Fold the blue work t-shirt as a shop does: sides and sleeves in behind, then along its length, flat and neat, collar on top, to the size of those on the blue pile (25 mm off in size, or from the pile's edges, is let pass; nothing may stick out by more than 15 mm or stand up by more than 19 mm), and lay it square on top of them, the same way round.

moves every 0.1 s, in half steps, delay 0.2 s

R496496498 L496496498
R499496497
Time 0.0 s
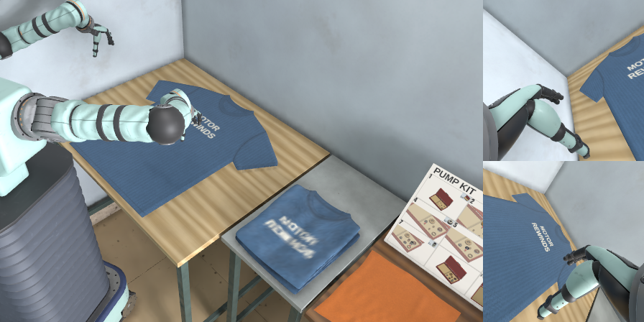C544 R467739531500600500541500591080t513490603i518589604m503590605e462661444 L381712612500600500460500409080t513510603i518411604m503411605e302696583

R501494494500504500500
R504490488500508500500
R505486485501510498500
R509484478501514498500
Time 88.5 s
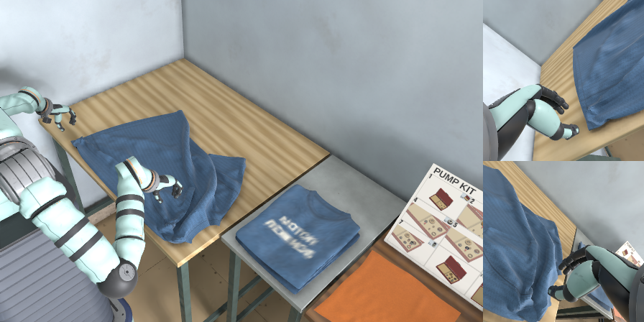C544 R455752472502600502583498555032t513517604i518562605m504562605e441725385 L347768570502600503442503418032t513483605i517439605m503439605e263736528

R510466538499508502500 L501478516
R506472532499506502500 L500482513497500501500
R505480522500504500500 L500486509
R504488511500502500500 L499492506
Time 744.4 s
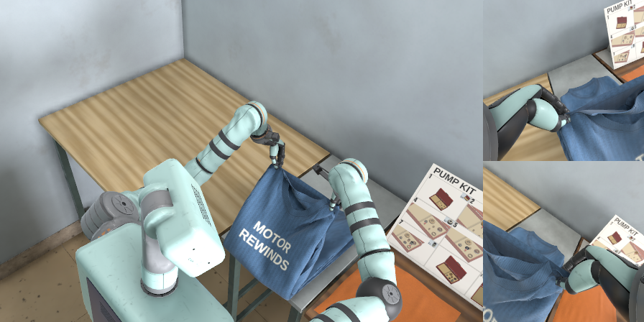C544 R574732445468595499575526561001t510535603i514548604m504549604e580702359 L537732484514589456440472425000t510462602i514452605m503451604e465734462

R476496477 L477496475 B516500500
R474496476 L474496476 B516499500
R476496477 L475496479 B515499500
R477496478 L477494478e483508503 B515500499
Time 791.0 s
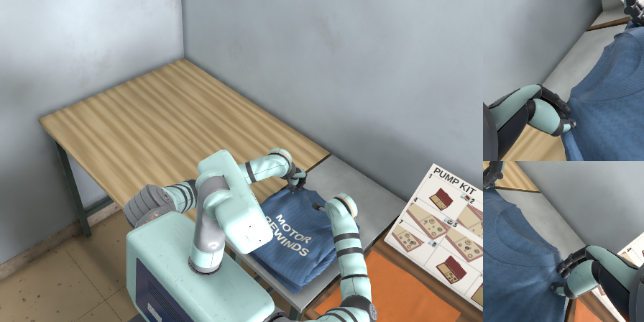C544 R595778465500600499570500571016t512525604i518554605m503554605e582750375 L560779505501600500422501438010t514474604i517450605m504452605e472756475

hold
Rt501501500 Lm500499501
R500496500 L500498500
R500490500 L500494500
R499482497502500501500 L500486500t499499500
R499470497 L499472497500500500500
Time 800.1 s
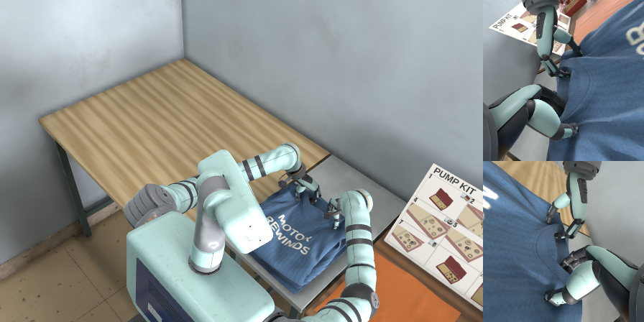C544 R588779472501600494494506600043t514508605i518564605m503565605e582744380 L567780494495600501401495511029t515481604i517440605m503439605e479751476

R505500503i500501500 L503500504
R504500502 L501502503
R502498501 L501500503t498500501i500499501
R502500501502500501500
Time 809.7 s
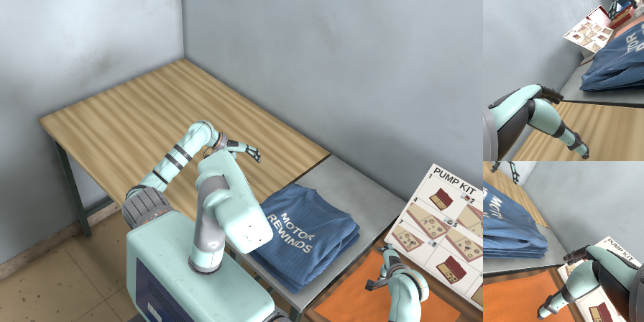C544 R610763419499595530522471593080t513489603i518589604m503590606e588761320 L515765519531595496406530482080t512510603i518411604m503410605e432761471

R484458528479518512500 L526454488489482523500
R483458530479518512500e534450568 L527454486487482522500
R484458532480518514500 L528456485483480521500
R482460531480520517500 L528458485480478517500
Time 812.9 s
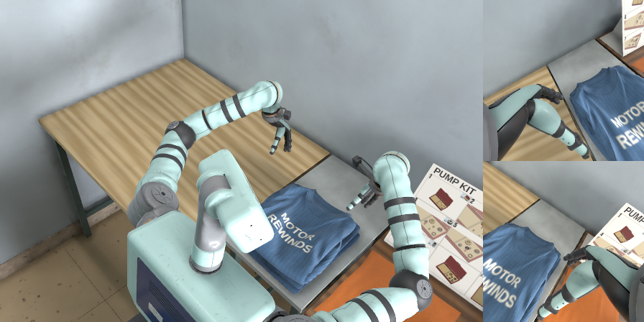C544 R592733449451586489566545559080t513489603i518589604m503590606e601713370 L541733504494585447441454434080t512510603i518411604m503410605e463714495

L496500500504506495500m500502500
L496500500505508494500t500498501i500502501m500502500
L494502499506508492500t500497501i500503501m500501500
L493502501508510493500t500491502i500507501m500503500
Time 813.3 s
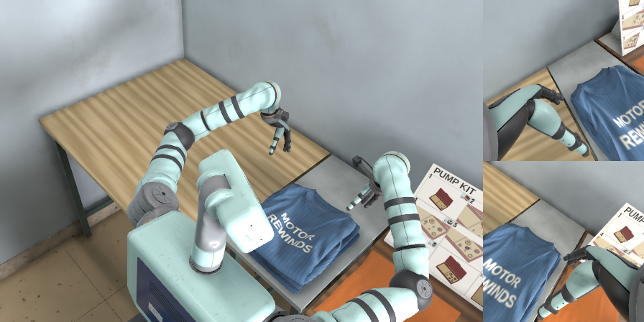C544 R592733449451586489566545559080t513489603i518589604m503590606e601713370 L540734504494586450437458435080t512508604i518413605m503412605e462716495

L493502501508512493500t500498501i500501500m500501500
L494504499509512491500t500491502i500504501m500504500
L493506501510514489500t500502499i500498499m500502500
L493506501510516489500t500497500i500503500
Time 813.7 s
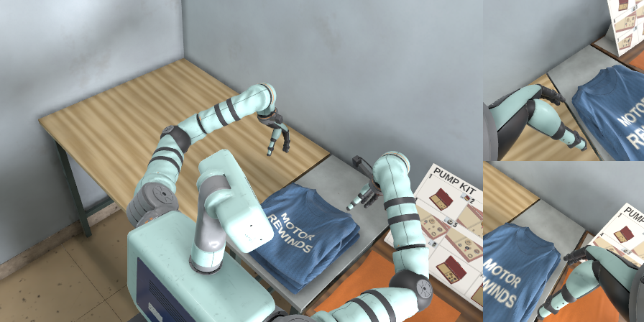C544 R592733449451586489566545559080t513489603i518589604m503590606e601713370 L539735505496589455429466438074t512503605i518417606m503414605e459719494

L491508500510516489500t500504499i500499499m500502500e493534492
L491508500511516487500t500499500i500501500m500503500
L491508500513518486500t500489501i500507501m500506500
R499498497 L493510501513520486500t500499500i500501500m500501500
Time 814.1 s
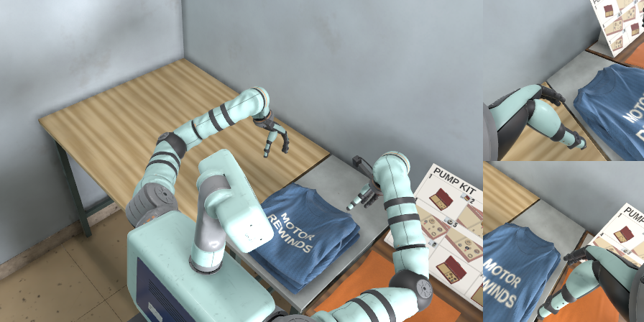C544 R592733449451586489566545559080t513489603i518589604m503590606e601713370 L537738506500593464419479446072t512503605i518418606m503417605e455726493

L493512501513520486500t500496500i500504500m500502500
L491512500514520485500t500506498i500498499m500501500
L492512498515520483500t500502500
L494514499514522485500t501492500i500505500m500505500
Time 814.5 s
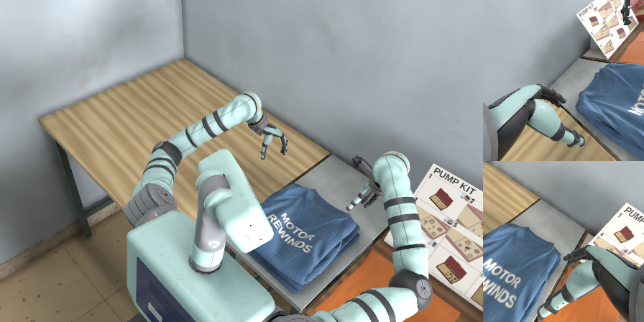C544 R592733449451586489566545559080t513489603i518589604m503590606e601713370 L536741507506596474410494458064t512498605i518423606m504420605e451734491

L495516497514522485500t501500500i500499500m500501500
L495516497515522483500t500494500i500504500m500502500
L495516497517522484500t500505499i500499500
L495516496517522484500t500501500m500501500e501544476
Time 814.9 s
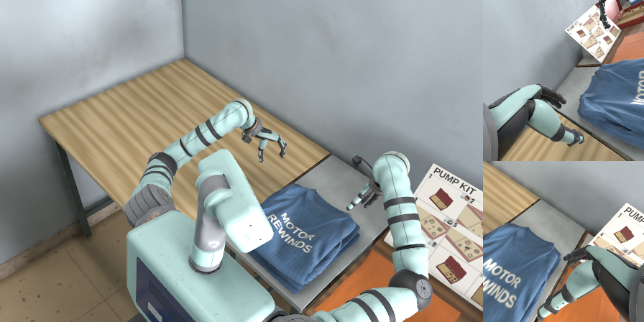C544 R592733449451586489566545559080t513489603i518589604m503590606e601713370 L535745508515597484404510474060t513496605i518423606m504423605e448743487

L495518496513524482500t500492500i500506500m500505500
L497518496512524481500t500499500i500502500m500502500
L497518496506522478500t500496500i500503500m500502500
L497518496503520477500t500504499i500499500
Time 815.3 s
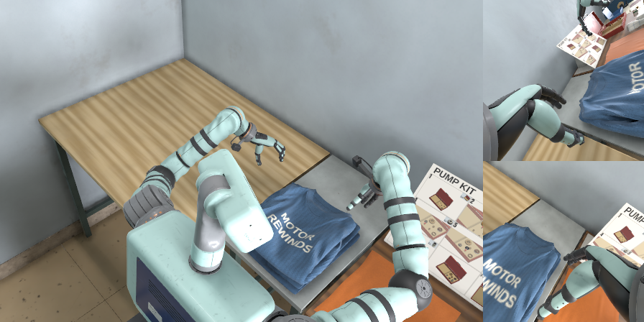C544 R592733449451586489566545559080t513489603i518589604m503590606e601713370 L534749508525596490403524491055t513494605i518426606m504426605e447750483

L498518495500520478500t500501500i500501500m500501500
L499518493500520478500t500495500i500505500m500503500
L501518494500520478500t500500499i500499500m500501500
L501518494500520478500t500494500i500503500m500502500
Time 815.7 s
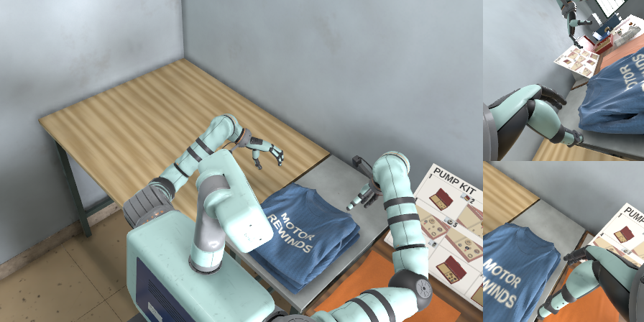C544 R592733449451586489566545559080t513489603i518589604m503590606e601713370 L535754507542590486410543509054t513494605i518428606m504427605e447759476

L502518492502520479500t500502500i500498500m500499500
L502518492501518480500t500501500i500498500m500501500
L502520492501518480500i500499500m499500500
L502518492500516482500i500498500m499500500
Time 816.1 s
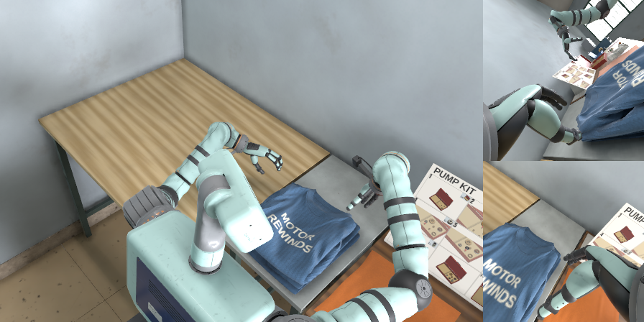C544 R592733449451586489566545559080t513489603i518589604m503590606e601713370 L535759506553582479421557522051t513492605i518428606m504428605e450763472

L504518493499516484500t500496500i500502500m500502500
L504518493501516485500t500499500i500500499m500501500
L506518492497514487500t500497500
L507518490495514491500t500491499i500505499m500504499
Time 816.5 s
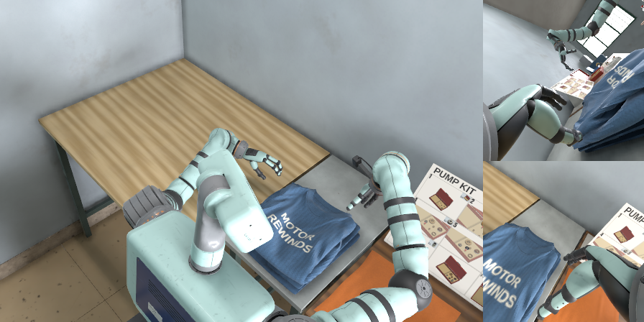C544 R592733449451586489566545559080t513489603i518589604m503590606e601713370 L536764505561574472433567531050t513491605i518428606m503429605e454765470

L507516490495512491500t500499500i500501500m500501500
L507514490495510491500t500495500i500505501m500503500
L506514492496510494500t500504500i500500501m500499500
L508512493497510496500t500502500i500501500m500501500
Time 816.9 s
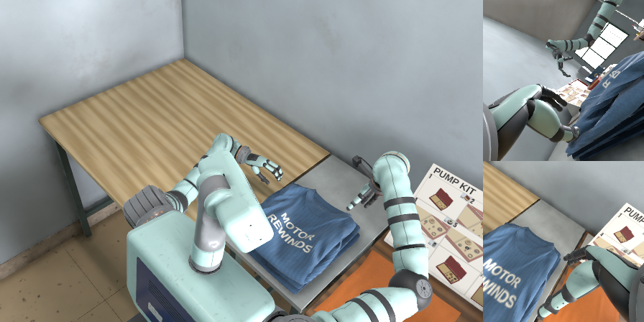C544 R592733449451586489566545559080t513489603i518589604m503590606e601713370 L538768503563568463441573534044t513487605i518430605m503431605e458765470

L506508492497506496500
L504506493499504497500i500501500
L502502496499504497500i500501500
hold
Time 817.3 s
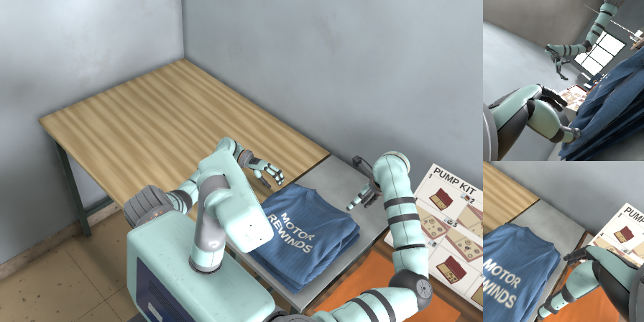C544 R593733449451586489566545559080t513489603i518589604m503590606e601713370 L540771502563565458445576536045t513489605i518432605m503432605e461764471

hold
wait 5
L500498496
L504498493
L506498492
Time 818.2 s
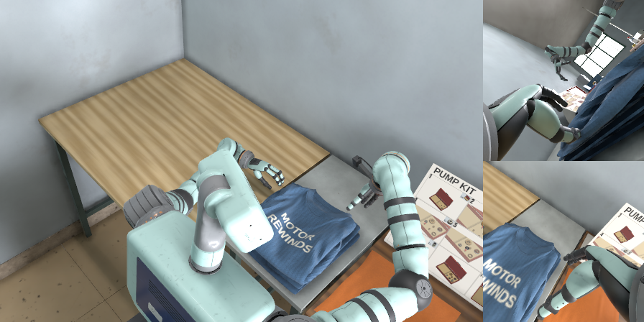C544 R592733449451586489566545559080t513489603i518589604m503590606e601713370 L540771502563565457446576536044t513489605i518432605m503432605e462764471

L508500493500502500500
L509500491
L509500491
L507500490
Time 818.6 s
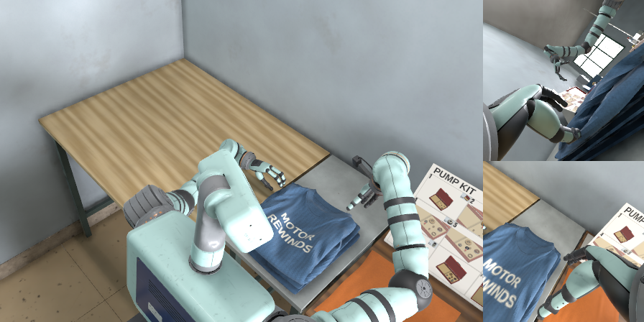C544 R592733449451586489566545559080t513489603i518589604m503590606e601713370 L542772500563564456447576536044t513489605i518432605m503432605e463764470

L507500490
L507500490
L507500490
L504502491
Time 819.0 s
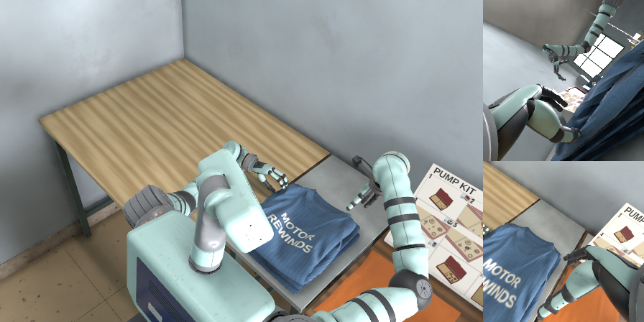C544 R592733449451586489566545559080t513489603i518589604m503590606e601713370 L543772499563564456447576536044t513489605i518432605m503432605e464764470

L506500492
L507500490
L507500490
L507500490
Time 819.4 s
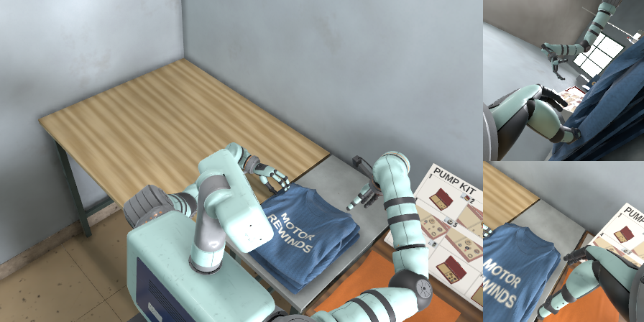C544 R592733449451586489566545559080t513489603i518589604m503590606e601713370 L545774497563564456447576536044t513489605i518432605m503432605e465765468

L507498490
L507498490
L507498490
L507498490
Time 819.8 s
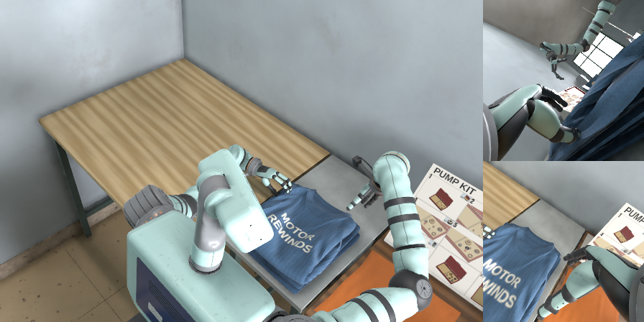C544 R592733449451586489566545559080t513489603i518589604m503590606e601713370 L547774496563565456447576536044t513489605i518432605m503432605e465766468

L507498490
L509498491
L509498491
L507498490
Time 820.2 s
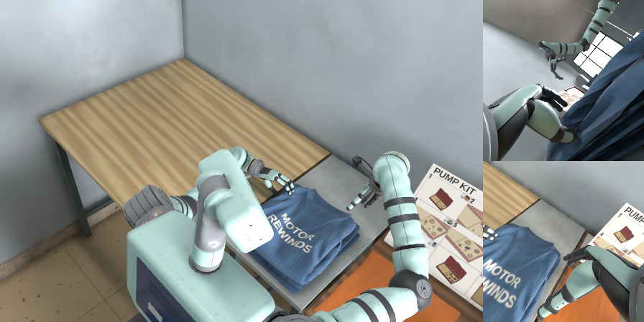C544 R592733449451586489566545559080t513489603i518589604m503590606e601713370 L549774494563564456447576536044t513489605i518432605m503432605e466766467

L507496490
L507496490
L507496490
L507498490t500499500
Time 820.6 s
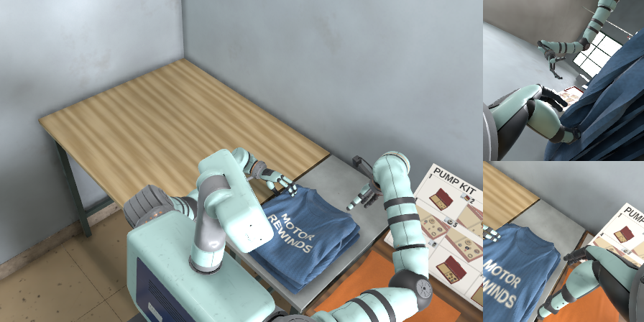C544 R592733449451586489566545559080t513489603i518589604m503590606e601713370 L551774493563564456447576536044t513489605i518432605m503432605e467767466

L509498491
L509496491
L507496490
L504496491
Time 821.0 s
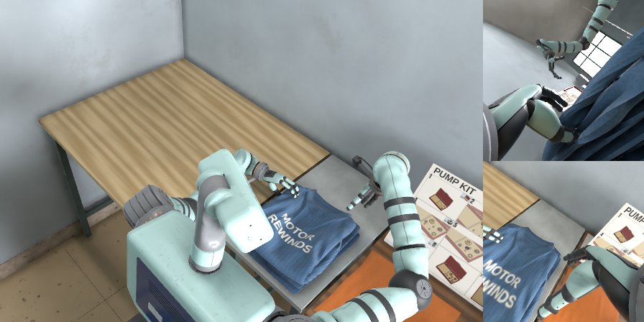C544 R592733449451586489566545559080t513489603i518589604m503590606e601713370 L553775491563565456447576536044t513489605i518432605m503432605e468767465

hold
hold
hold
hold
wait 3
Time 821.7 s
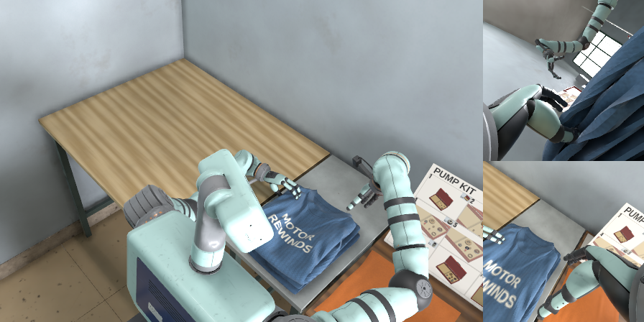C544 R593733449451586489566545559080t513489603i518589604m503590606e601713370 L554775490563564456447576536044t513489605i518432605m503432605e469767465

hold
L498498499501500498500t500499500i500501500m500501500
Lt500498500i500502500
L496498498t500493500i500505500m500502500
L496498500t500495500m500504500
L496498500t500496500i500505500m500505500
Lt500496500i500505500m500505500
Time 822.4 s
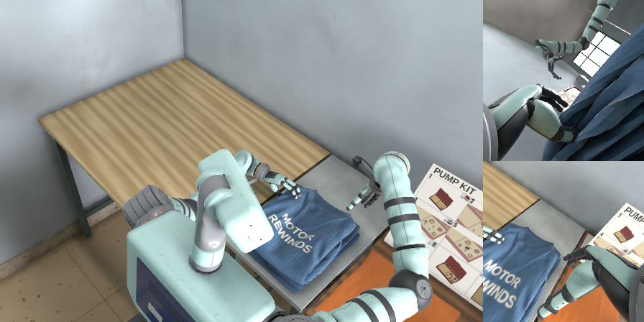C544 R593733449451586489566545559080t513489603i518589604m503590606e601713370 L553775490563564456447577537038t513486605i518435605m503433605e469767465

L496498498t500496500i500505500m500505500
L496498500t500496500i500505500m500505500
L496498500t500495500i500504500m500505500
Lt500495500i500505500m500505500
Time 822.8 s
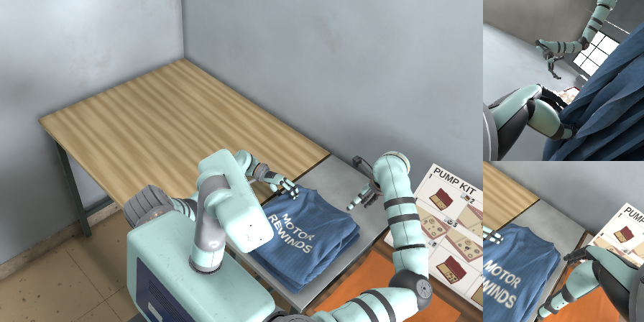C544 R593733449451586489566545559080t513489603i518589604m503590606e601713370 L552775491563564456447577537028t513481605i518441605m503440605e468767465

L496498500t500495500m500505500
Lt500497499m500501500
L496498498t500492497i500506498m500502499
L496498500t501487496i500509497m500504498
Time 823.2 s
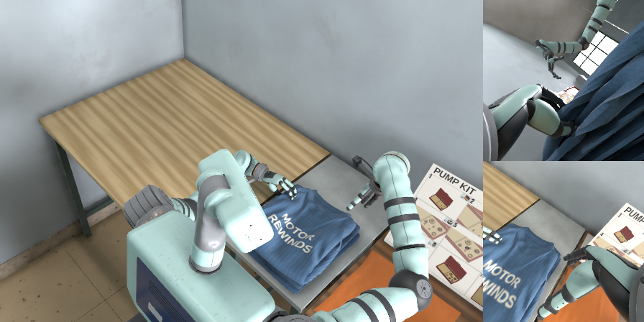C544 R593733449451586489566545559080t513489603i518589604m503590606e601713370 L552776491563564456447577537018t513476605i518446605m503445605e468767465

L497498501t501488497
L498500499
L496502498i499504499
L496500500t500494498i499505499m500502500
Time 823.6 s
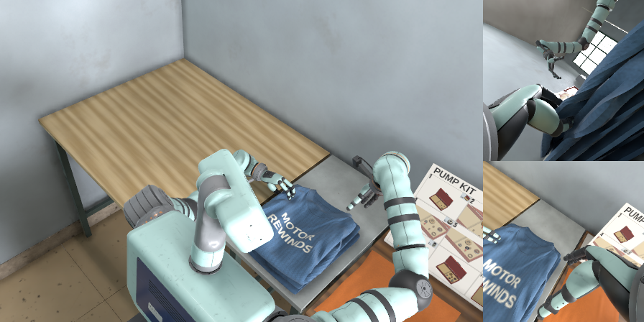C544 R593733449451586489566545559080t513489603i518589604m503590606e601713370 L551776492563564456447577537005t513468602i518452604m503449603e468767465

hold
L499498497i500506498m500502500
L499498497t501493498m500503500
Li500506498
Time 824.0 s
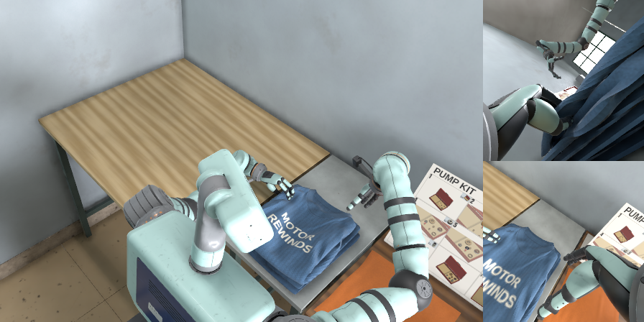C544 R592733449451586489566545559080t513489603i518589604m503590606e601713370 L551777492563564456447577537004t513467602i518452604m503450604e468767465

hold
Lt501492497i499507498
Lm501502499
hold
Lm500503499
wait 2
Lt501491497
hold
Li500508497
hold
L498496499
L500494500
L501492503
L503492504
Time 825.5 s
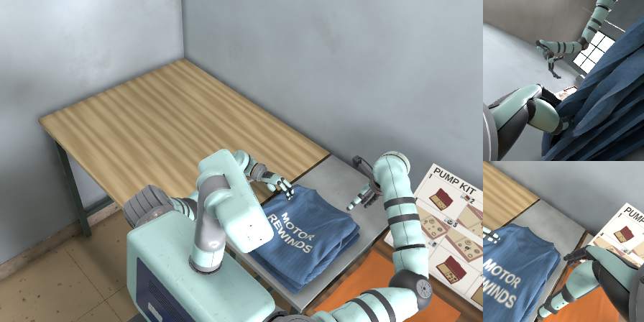C544 R593733449451586489566545559080t513489603i518589604m503590606e601713370 L551777492563564456447577537003t513468603i517452605m503451604e468767465

L503492504
L504492506
L504494506
L504496506
